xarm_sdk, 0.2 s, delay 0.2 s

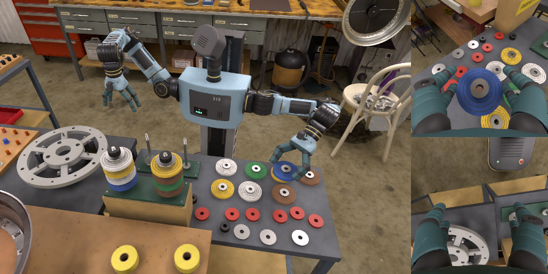R 329 -314 985, 0 0 -100, 0 100 0, 112, tips 19 -66 131, 19 66 131, -19 66 131, -19 -66 131. L 427 363 924, 63 -43 -65, -57 -82 0, 78, tips 19 48 131, 19 -47 131, -19 -49 131, -19 49 131. Base. Camera 1088 274 1610, -71 -21 -67, -29 96 1
right.set_servo_cartesian([329.0, -314.2, 984.9, -180.0, -0.1, -180.0])
right.set_gripper_position(850)
right.move_thumb(18.6, -65.8, 131.2)
right.move_index(18.6, 65.7, 131.2)
right.move_middle(-18.6, 65.7, 131.2)
right.move_ring(-18.6, -65.7, 131.2)
left.set_servo_cartesian([427.2, 363.3, 923.6, -179.6, -49.7, -34.9])
left.set_gripper_position(595)
left.move_thumb(18.6, 47.6, 130.8)
left.move_index(18.6, -46.8, 131.3)
left.move_middle(-18.6, -48.6, 130.8)
left.move_ring(-18.6, 49.2, 131.2)
base.move(0.0, 0.0, 0.0)

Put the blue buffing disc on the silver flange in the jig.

right.set_servo_cartesian([328.9, -314.1, 985.0, -180.1, -0.1, -180.0])
left.set_servo_cartesian([432.5, 252.2, 957.0, -179.7, -50.2, -31.2])
left.set_gripper_position(597)
left.move_thumb(18.6, 47.1, 131.6)
left.move_index(18.6, -47.2, 131.3)
left.move_middle(-18.6, -44.3, 131.4)
left.move_ring(-18.6, 43.9, 131.1)
base.move(0.0, -0.1, 0.0)
